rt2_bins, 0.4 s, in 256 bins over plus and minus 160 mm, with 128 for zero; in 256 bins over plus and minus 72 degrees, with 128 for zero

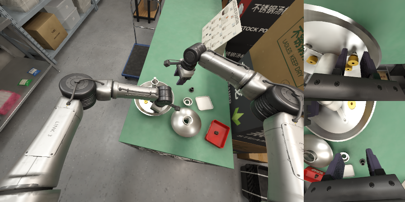R 621 -124 189, -4 19 -98, 98 20 0, 52. L 484 -6 89, 9 17 -98, -90 44 0, 32. Base. Camera 221 4 715, 43 3 -90, 6 -100 0

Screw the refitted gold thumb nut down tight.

0 128 128 128 128 128 128 115 128 128 128 128 128 125 255 128 128 128
